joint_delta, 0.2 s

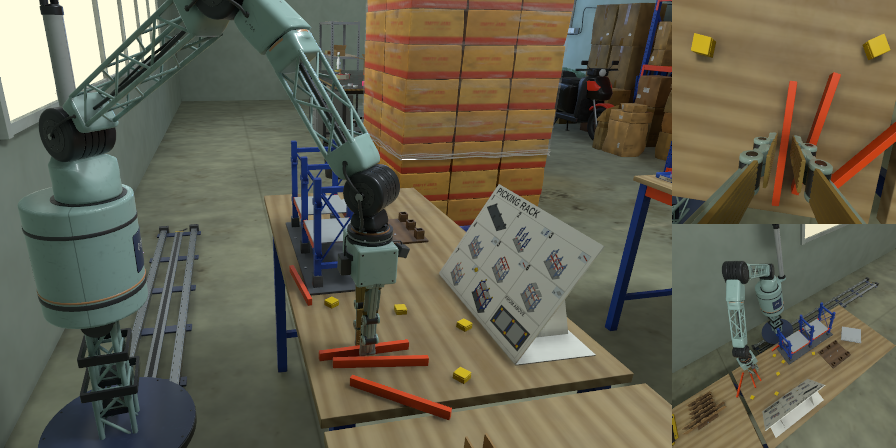R joints 47 55 89 0 36 -43, 626 -629 35, 0 1 -100, -7 -100 -1, 24. Torso joints 221. Base. Camera 294 -1469 658, 28 89 -37, 96 -29 1

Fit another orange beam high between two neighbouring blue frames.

R500501502500495500500 B500500500
